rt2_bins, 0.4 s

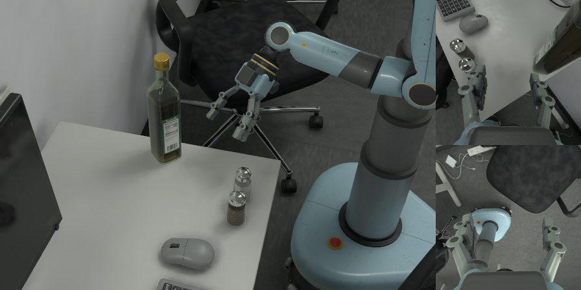R 516 -241 959, 0 0 -100, 0 -100 0, 104. L 343 396 874, 26 68 -68, 93 -36 0, 74. Camera -50 1356 1870, 27 -65 -71, -91 -41 2

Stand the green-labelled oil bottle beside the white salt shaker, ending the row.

0 128 128 128 128 128 128 0 187 115 145 147 120 84 0
